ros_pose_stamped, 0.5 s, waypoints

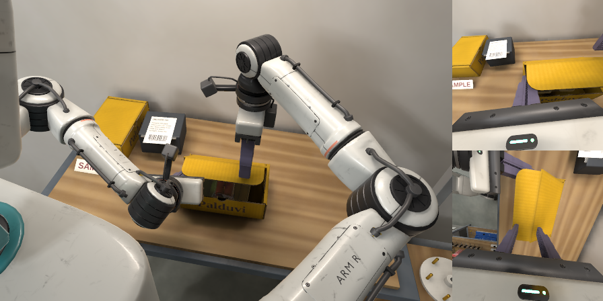R 500 -140 992, 0 0 -100, 98 20 0, 50. L 478 2 909, 78 17 -61, 27 -96 7, 2. Base. Camera 22 -256 1517, 67 23 -71, 36 -93 4
right_pose: {position: {x: 0.5000, y: -0.1395, z: 0.9923}, orientation: {x: 0.632, y: 0.775, z: -0.001, w: 0.002}}
right_gripper: {position: 0.0501}
left_pose: {position: {x: 0.4782, y: 0.0021, z: 0.9087}, orientation: {x: -0.886, y: -0.136, z: -0.442, w: 0.028}}
left_gripper: {position: 0.0020}
base: {forward: 0.0000, left: 0.0000, turn_left: 0.000}

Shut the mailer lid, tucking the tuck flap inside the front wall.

right_pose: {position: {x: 0.5033, y: -0.1422, z: 0.9796}, orientation: {x: 0.620, y: 0.785, z: -0.002, w: 0.002}}
left_pose: {position: {x: 0.4789, y: 0.0028, z: 0.9078}, orientation: {x: -0.888, y: -0.137, z: -0.439, w: 0.026}}
left_gripper: {position: 0.0160}
base: {forward: 0.0002, left: 0.0000, turn_left: 0.000}
